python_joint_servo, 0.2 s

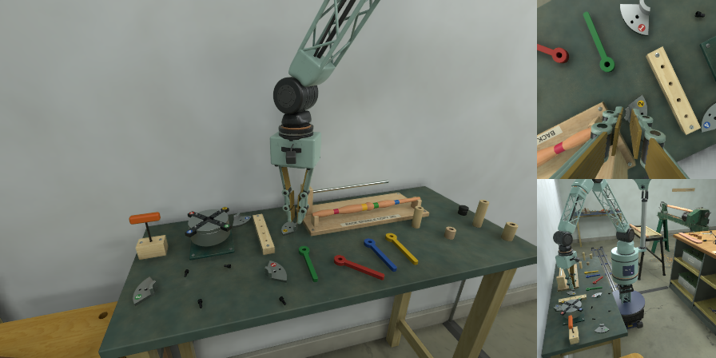R joints 49 34 110 0 36 -104, 498 -540 920, 0 0 -100, 82 -57 0, 15. Torso joints 75. Base. Camera 699 93 1325, -17 -90 -40, -98 21 -4
arm.servo_j([0.858, 0.601, 1.919, 0.002, 0.622, -1.822])
arm.gripper.move(0.015)
torso.move(0.075)
base.move(0.000, 0.000, 0.000)

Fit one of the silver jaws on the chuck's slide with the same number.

arm.servo_j([0.856, 0.617, 1.924, 0.001, 0.601, -1.819])
